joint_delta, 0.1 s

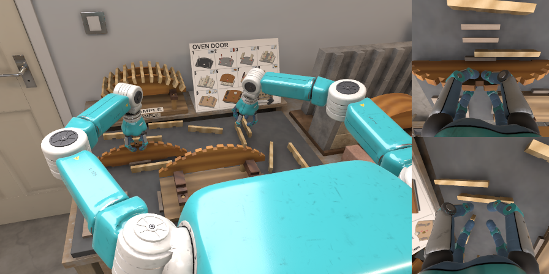R joints 94 29 -87 57 90 -72 -83, 637 -124 902, 25 -2 -97, -64 75 -18, 37, tips 0 -25 123, 25 0 123, 0 25 123, -25 0 123. L joints 80 51 -72 68 -90 87 -12, 580 298 892, 0 0 -100, 71 -71 0, 13, tips 0 11 122, 12 0 123, 0 -15 122, -15 0 123. Torso joints 391. Base. Camera -180 244 1551, 74 -19 -64, -23 -97 3

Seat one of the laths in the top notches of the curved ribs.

R500500500501500500500501t500500500i500500500m500500500r500500500 L506504502504503507502487t500473477i462500462m500538465r540500464 B500500500
